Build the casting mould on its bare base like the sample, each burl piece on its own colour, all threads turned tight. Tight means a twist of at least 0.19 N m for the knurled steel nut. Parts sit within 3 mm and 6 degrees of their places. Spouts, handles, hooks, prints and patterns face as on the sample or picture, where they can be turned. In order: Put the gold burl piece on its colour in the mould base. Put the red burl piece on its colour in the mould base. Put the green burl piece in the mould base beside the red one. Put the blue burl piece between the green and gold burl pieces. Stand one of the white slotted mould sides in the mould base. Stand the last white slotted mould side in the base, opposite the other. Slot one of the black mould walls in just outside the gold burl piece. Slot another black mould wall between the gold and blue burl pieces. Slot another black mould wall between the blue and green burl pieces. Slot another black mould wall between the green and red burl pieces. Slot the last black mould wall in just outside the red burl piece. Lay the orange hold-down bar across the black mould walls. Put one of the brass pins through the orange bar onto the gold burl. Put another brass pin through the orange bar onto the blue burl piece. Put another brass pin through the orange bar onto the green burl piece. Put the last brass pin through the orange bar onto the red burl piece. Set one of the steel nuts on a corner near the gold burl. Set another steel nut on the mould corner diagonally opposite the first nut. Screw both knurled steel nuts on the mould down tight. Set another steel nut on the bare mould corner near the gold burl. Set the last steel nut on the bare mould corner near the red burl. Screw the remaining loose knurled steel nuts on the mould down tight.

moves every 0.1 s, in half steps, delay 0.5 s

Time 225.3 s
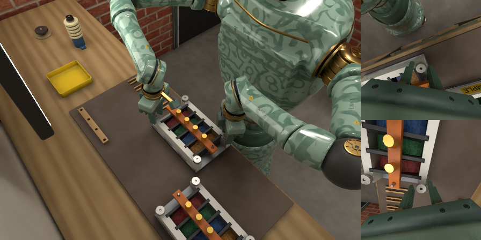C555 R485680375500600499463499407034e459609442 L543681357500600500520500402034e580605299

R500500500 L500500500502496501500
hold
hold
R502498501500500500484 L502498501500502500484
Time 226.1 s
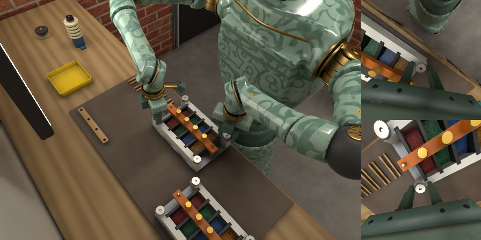C555 R485680375500600499540499408034e460605441 L543681356500600500589500454034e580599301

R501498498500540500500 L502500501500544500504
R501500498500576500500 L502500501500584500500
R503500500500594500500 L502500501500604500500
R502500501500598500500e496526505 L502500501500608500500
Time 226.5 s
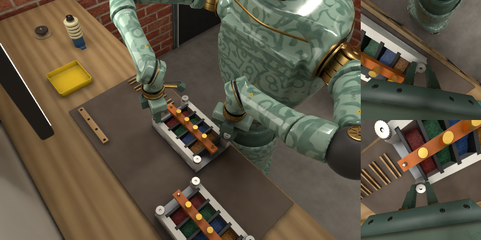C555 R485680375500600499540500408023e460605441 L543681357500600500588500453024e580599301

R502500501500598500500 L502500501500610500500
R502500501500598500500 L502500501500610500500
R502500501500596500500 L502500501499610502500
R502500501500596500500 L502500501499610502500
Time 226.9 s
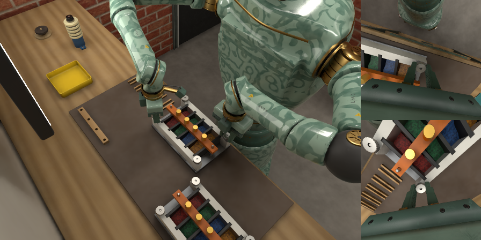C555 R485680375500600500504500400023e460606441 L543681357500600500563500422024e580601300

R502500501500596500500 L500500500500608500500e505534494
R502500501500598500500 L500500500500608500500
R502500501500598500500 L500500500500608500500
R502500501500596500500 L500500500500610500500
